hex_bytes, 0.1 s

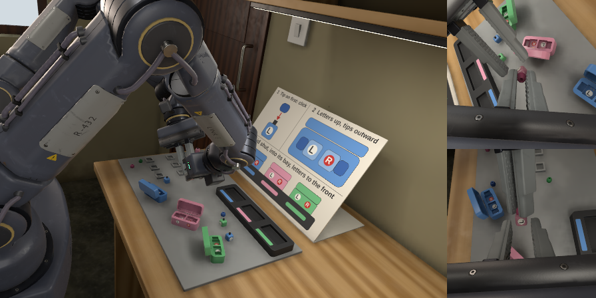R -14 416 708, -34 71 62, 87 0 48, 24. L -31 417 738, 34 71 -62, -87 49 7, 11. Base. Camera 531, 6 43 90, 99 -13 0

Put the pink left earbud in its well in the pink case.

801800824800800800C87800800800800800800EEC800800800
